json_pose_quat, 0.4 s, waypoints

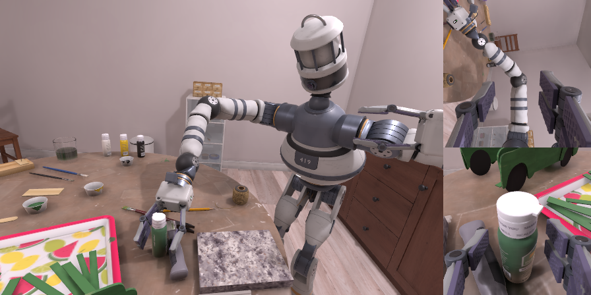R 695 -58 42, 75 51 -42, 56 -83 0, 66. L 361 209 321, 28 -96 -7, -11 -10 99, 52. Camera 903 301 413, -70 -63 -33, -69 72 7
{"right": {"position": [0.695, -0.058, 0.042], "rotation": [0.159, -0.807, -0.247, -0.513], "gripper": 0.066}, "left": {"position": [0.361, 0.209, 0.321], "rotation": [0.668, 0.728, 0.054, 0.143], "gripper": 0.052}}

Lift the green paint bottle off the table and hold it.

{"right": {"rotation": [0.159, -0.807, -0.246, -0.513], "gripper": 0.000}, "left": {"gripper": 0.051}}
